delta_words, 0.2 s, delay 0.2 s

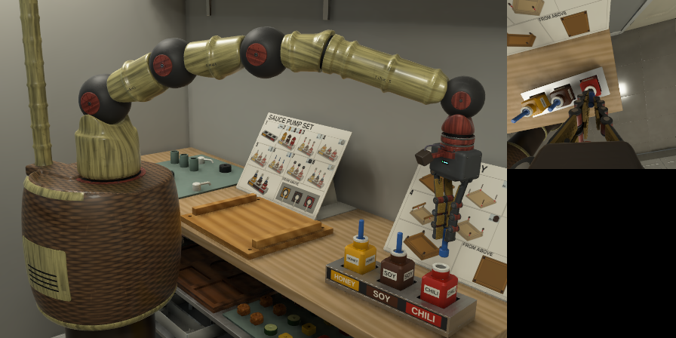R 399 458 1131, -2 100 1, 45 1 -90, 9. Base. Camera 664, 0 28 96, 100 0 0

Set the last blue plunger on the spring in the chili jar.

R left 1 down 14 away 2 tipaway 0 close 2 B500500500
